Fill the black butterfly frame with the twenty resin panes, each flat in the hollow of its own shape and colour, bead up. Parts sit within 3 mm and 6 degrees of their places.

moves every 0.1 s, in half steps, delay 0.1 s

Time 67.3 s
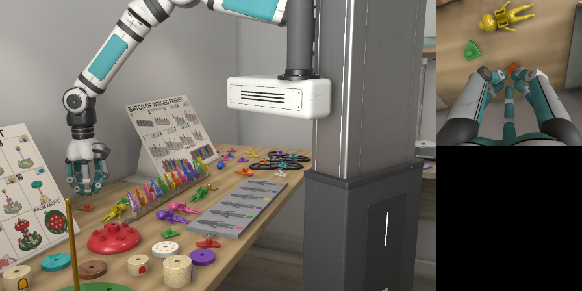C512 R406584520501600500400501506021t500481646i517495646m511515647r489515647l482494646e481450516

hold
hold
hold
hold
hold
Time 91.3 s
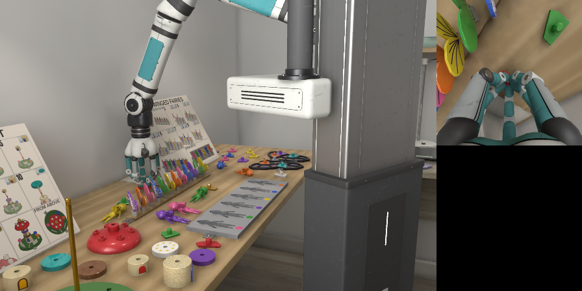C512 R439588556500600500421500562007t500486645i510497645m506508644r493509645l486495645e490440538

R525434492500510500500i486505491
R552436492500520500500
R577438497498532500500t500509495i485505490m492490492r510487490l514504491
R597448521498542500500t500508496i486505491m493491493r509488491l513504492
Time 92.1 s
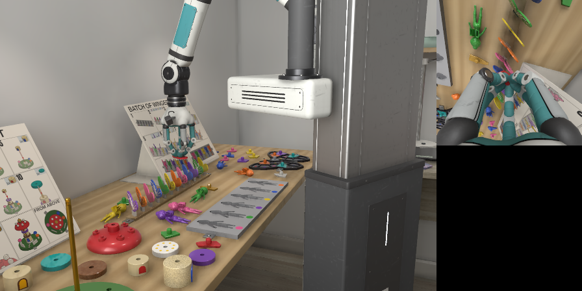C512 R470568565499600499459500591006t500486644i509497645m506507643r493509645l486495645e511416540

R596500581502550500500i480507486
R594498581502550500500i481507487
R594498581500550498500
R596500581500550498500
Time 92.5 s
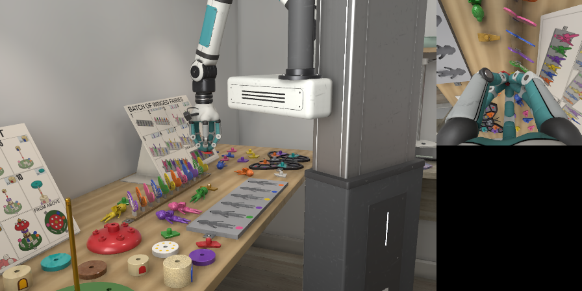C512 R491568583499600499497501600006t500486644i509497645m505507643r494509645l486496644e521413551

R596504581502550500500
R594522581502550500500
R594542581502550498500
R595558583502550498500i480506486m490487489r512482486l520505488
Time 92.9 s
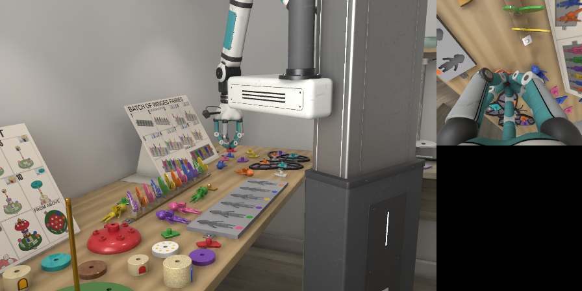C512 R512571601499600499535501594006t500486644i509497645m505507643r494509645l486496644e533415562

R592564580502548500500
R581554570502542500500
R566540555502534498500
R543532537502524498500
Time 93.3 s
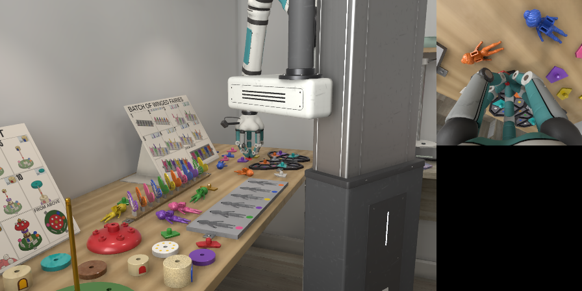C512 R530584617499600499565501576006t500486645i509497645m505507643r494509645l486495645e542426577

R523528521502514500500
R510522510t500510494i484506489m493490492r510485488l517504489
R505514503t500508496i487504492m495493495r508487491l514503492
R502506500500500500500
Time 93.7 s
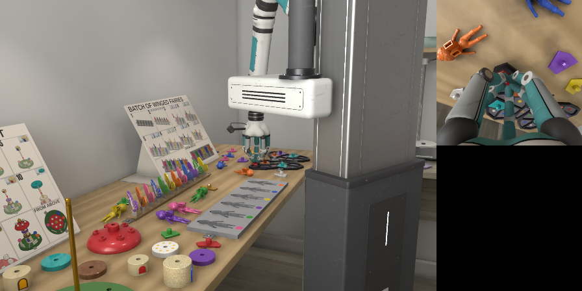C512 R535589621500600500571500570006t500486645i509497645m505507643r494509645l486495645e545432583

hold
Ri486505491r508487490
R500498498
hold
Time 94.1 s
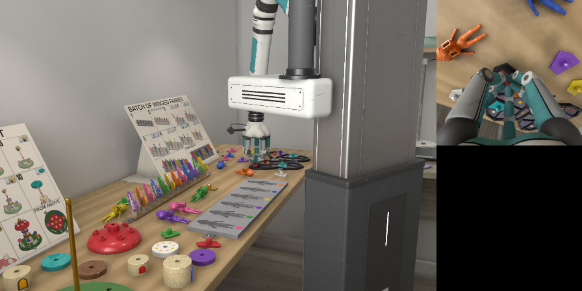C512 R535590621500600500572500570007t500486645i510496645m506507644r494509645l486495645e546433583

hold
hold
R500498498
Rm493491493
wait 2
R500500502500502500500
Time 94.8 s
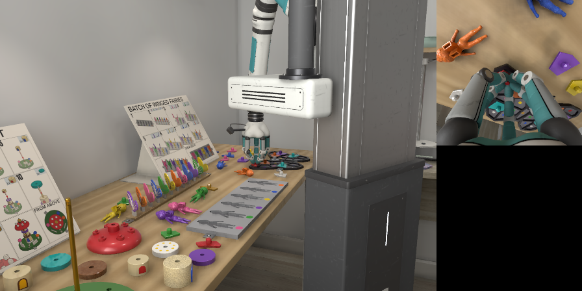C512 R535590621500600500571500570007t500486645i510496645m505507644r493508645l486495645e545433583

R499500506500506500500
R499502504
R500504500t500507496i490504493m495493495r507490493l510503494
R502504498t500502499i496501498m498498498r502497498l504501498
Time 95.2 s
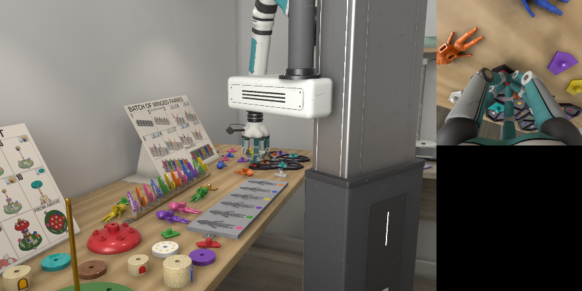C512 R534591622500600500573500568007t500486645i510496645m505507644r493508645l486495645e545434584

R502504498t500499500i500499500m500501500r500501500l499500500
R502504498i501499500r499500500
Rt500499500i501499500m501501500r500500499
hold
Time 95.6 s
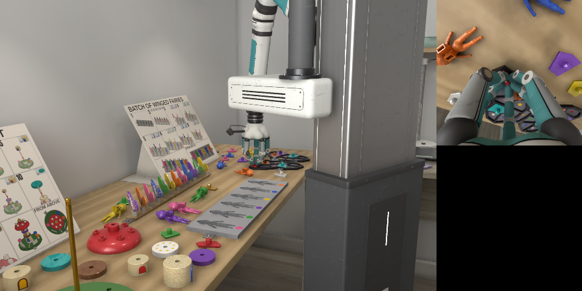C512 R535592622500600500573500568010t500484646i511496646m506508644r492510646l484495646e545435584

hold
hold
hold
Rl500499500
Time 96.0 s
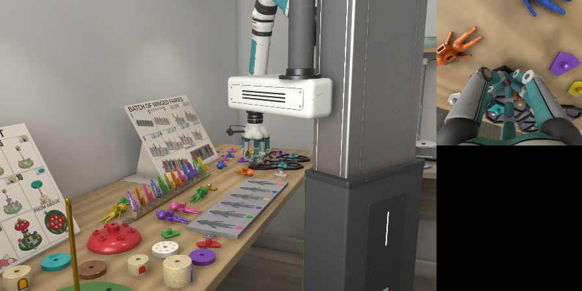C512 R535592622500600500573500568011t500484645i512495646m507509644r492510645l484495646e545435584

Rl500499499
hold
R502498500
R502484500t500499500i501500500r499500500l499500500
R502462500
